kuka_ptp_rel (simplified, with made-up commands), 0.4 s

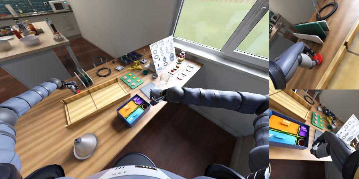R joints 74 52 -94 126 40 -61 62, 466 -125 128, 0 0 -100, 91 41 0, 1, tips 15 35 124, 16 59 125, 7 44 74, -10 40 66, -21 39 59. L joints 60 55 -77 52 81 -34 4, 647 514 30, 0 -1 -100, -100 -10 0, 3, tips 15 -34 124, 16 -60 125, 6 -44 67, -10 -40 59, -21 -40 53. Torso joints 770. Base. Head 0 49. Camera 129 0 639, 66 0 -75, 0 -100 0

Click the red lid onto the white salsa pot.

R: PTP_REL {A1 3.98, A2 -0.17, A3 2.65, A4 -4.70, A5 2.93, A6 -9.39, A7 10.82}
R: GRIP(1.5)
L: PTP_REL {A1 4.96, A2 5.36, A3 0.32, A4 10.41, A5 -3.77, A6 -6.73, A7 5.30}
L: GRIP(0.0)
L: SET_middle({middle_x 0.1, middle_y -0.1, middle_z -3.0})
L: SET_ring({ring_x 0.1, ring_y -1.0, ring_z -1.4})
L: SET_little({little_x -0.4, little_y -1.1, little_z -2.1})
SET_torso({t1 -1.3})
